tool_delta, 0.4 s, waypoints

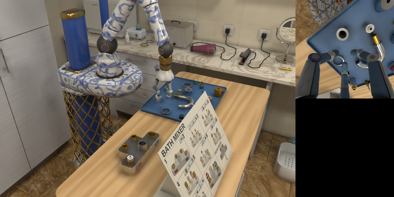R 80 731 1258, -1 100 0, 100 1 -2, 35, tips 0 -25 146, 22 13 146, -22 12 146. Base. Camera 810, -1 52 86, 100 2 0

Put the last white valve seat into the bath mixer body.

R587529519500500514501t500500500i500500500m500500500 B500500500
